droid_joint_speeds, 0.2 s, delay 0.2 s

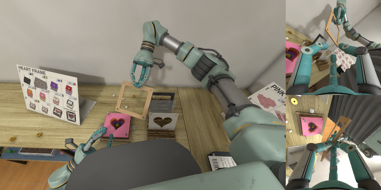R joints 80 18 -68 64 -117 144 27, 472 -57 300, -62 37 -69, -62 30 72, 0, tips 0 -11 146, 5 4 146, -5 4 146. L joints -25 25 -8 115 -53 51 -138, 324 112 172, 54 -78 31, -28 18 94, 33, tips 0 24 147, 21 -12 146, -21 -12 147. Torso joints 388. Base. Camera 101 -13 668, 63 -11 -76, -17 -98 0

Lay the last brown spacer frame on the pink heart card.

[-0.31, -0.11, 0.34, 0.14, 0.02, -0.09, 0.39, 0.82, 0.000, 0.000, 0.000, 0.000, 0.000, 0.000, 0.000, 0.000, 0.000, 0.00, 0.01, 0.00, 0.01, 0.01, 0.00, 0.00, 0.77, 0.000, 0.000, 0.000, 0.000, 0.000, 0.000, 0.000, 0.000, 0.000, 0.001, 0.000, 0.000, 0.00]
